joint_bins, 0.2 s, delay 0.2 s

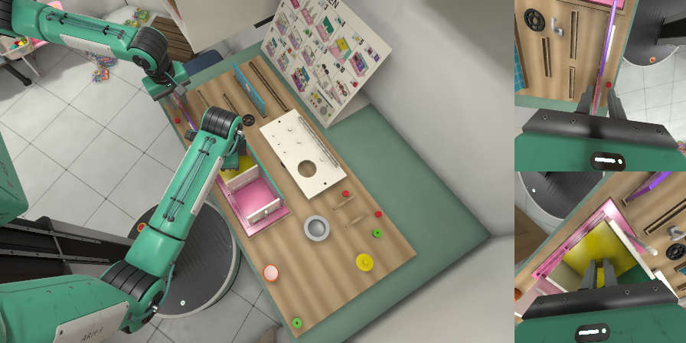R joints 0 -2 -31 92 -1 -94 65, 408 -39 892, -1 -1 -100, 56 83 -1, 12. L joints 10 39 -50 112 32 -87 138, 376 205 940, 0 0 -100, -100 8 0, 28. Torso joints 940. Base. Camera 320 -348 1620, 16 32 -93, 81 -58 -6

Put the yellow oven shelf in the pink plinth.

128 128 128 128 128 128 128 57 128 128 128 128 128 128 128 65 128 128 128 128
